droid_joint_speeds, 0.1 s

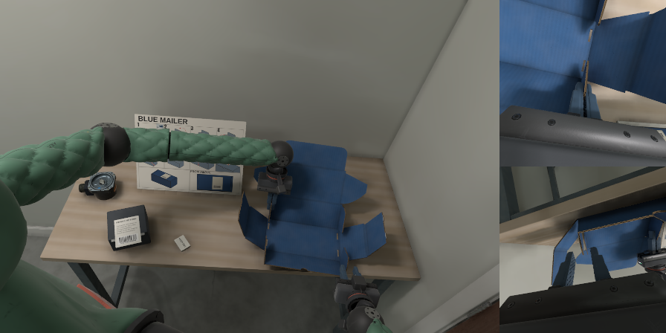R joints -17 66 -23 117 -24 -22 82, 601 -444 943, 86 21 -46, -23 97 0, 28. L joints 60 9 -85 71 78 -85 74, 747 -152 919, -27 -6 -96, -23 97 0, 2. Torso joints 934. Base. Camera 65 -262 1882, 64 19 -75, 35 -93 7

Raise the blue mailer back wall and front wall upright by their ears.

[0.67, -0.17, -0.54, -0.31, 0.31, -0.04, -0.37, 0.77, 0.00, 0.00, 0.00, -0.01, 0.00, 0.00, -0.01, 1.00, 0.001, 0.000, 0.000, 0.00]
